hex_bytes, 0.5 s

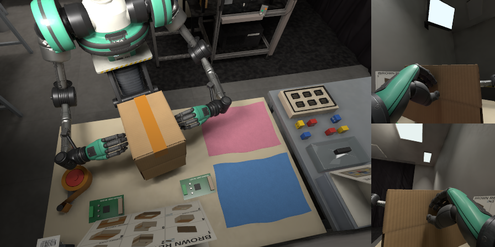R -241 716 363, 77 35 53, 55 -79 -27, 18, tips 15 31 125, 21 63 125, 4 64 125, -12 64 122, -28 66 109. L -33 721 453, -92 36 -17, 20 79 59, 18, tips 15 -31 124, 21 -63 125, 4 -64 125, -12 -64 122, -27 -66 109. Base. Camera 1711, 0 86 51, 100 0 0

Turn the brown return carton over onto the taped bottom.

8007F87FE8108007F5BDA8008008007FA80C80C800800800800800800800800800800800800800800800BB48008008008087F380C8018117FE80080080080080080080189D7A1
